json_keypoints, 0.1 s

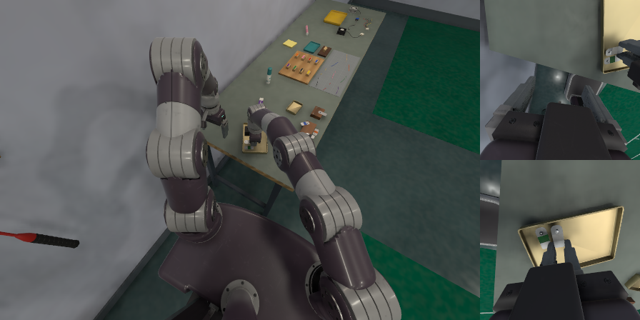R 506 208 22, 15 6 -99, 90 42 16, 19. L 418 362 118, 0 0 -100, 0 -100 0, 94. Camera 3 33 745, 45 23 -86, 45 -89 0
{"right": {"points": [488.4, 200.9, 140.6, 488.1, 200.1, 19.0, 523.5, 216.5, 25.2]}, "left": {"points": [418.5, 362.3, 237.9, 418.2, 305.1, 118.1, 418.3, 419.1, 117.8]}}

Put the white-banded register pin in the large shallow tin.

{"right": {"points": [488.7, 201.4, 139.0, 481.8, 197.5, 16.2, 530.5, 220.2, 24.8]}, "left": {"points": [418.2, 362.2, 237.9, 418.1, 305.1, 118.0, 418.1, 419.1, 117.9]}}
